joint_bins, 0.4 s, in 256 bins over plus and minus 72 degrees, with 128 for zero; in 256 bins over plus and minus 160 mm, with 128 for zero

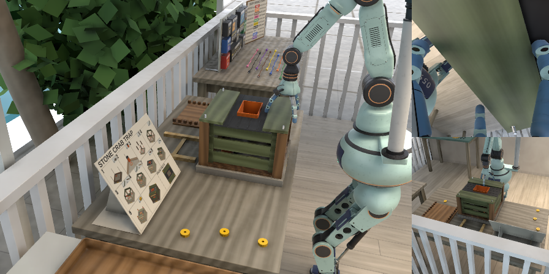R joints 1 5 133 2 36 57, 319 -5 259, -2 1 -100, 51 -86 -2, 142, tips 0 -83 146, 71 41 146, -72 41 147. Torso joints 287. Base. Camera 248 1580 951, 23 -85 -47, -96 -27 3

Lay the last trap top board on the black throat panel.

128 129 127 128 129 128 255 128 128 128 130 128 127 128 128 128 128 128 128 128
